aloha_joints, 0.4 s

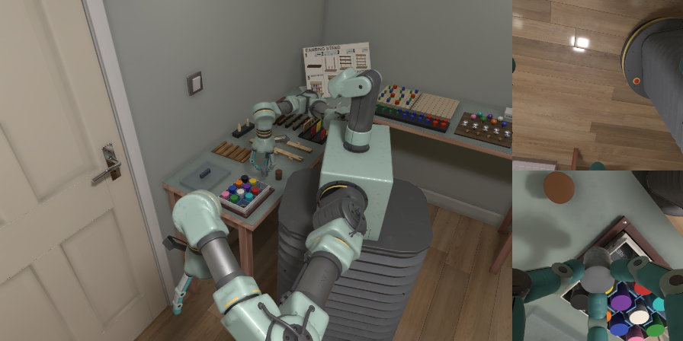R joints 63 65 -60 134 -140 127 116, 350 -298 104, 0 0 -100, 9 100 0, 25, tips 0 -21 145, 18 10 145, -17 10 146. L joints 133 82 -105 126 -121 138 -75, 307 402 265, 0 0 -100, 35 -94 0, 142, tips 0 82 147, 71 -41 147, -71 -41 147. Torso joints 333. Base. Camera 70 852 966, 21 -77 -60, -97 -25 -2
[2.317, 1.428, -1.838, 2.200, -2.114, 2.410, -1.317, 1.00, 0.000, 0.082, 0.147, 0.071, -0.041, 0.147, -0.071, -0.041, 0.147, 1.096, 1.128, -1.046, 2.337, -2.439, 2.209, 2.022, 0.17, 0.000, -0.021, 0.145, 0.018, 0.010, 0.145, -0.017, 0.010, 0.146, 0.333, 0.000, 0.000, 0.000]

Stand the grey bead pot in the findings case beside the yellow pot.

[2.318, 1.429, -1.837, 2.202, -2.114, 2.411, -1.317, 1.00, 0.000, 0.082, 0.147, 0.071, -0.041, 0.147, -0.071, -0.041, 0.147, 1.114, 1.000, -1.086, 2.356, -2.503, 2.267, 2.127, 0.07, 0.000, -0.015, 0.143, 0.009, 0.006, 0.141, -0.009, 0.005, 0.142, 0.333, 0.000, 0.000, 0.000]
